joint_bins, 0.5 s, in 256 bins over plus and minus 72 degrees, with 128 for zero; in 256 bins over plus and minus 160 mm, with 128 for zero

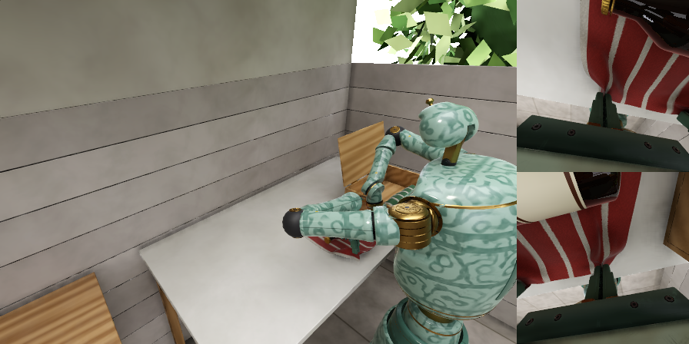R joints 111 15 -126 124 -99 63 -99, 287 -67 44, -25 -1 -97, -1 -100 1, 3. L joints 87 32 -101 127 114 -97 125, 291 95 44, -25 0 -97, 0 -100 0, 3. Torso joints 283. Base. Camera -126 902 827, 71 -55 -44, -64 -77 -5

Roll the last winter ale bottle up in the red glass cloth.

142 132 132 124 128 134 121 12 143 128 133 124 132 123 126 13 128 128 128 128
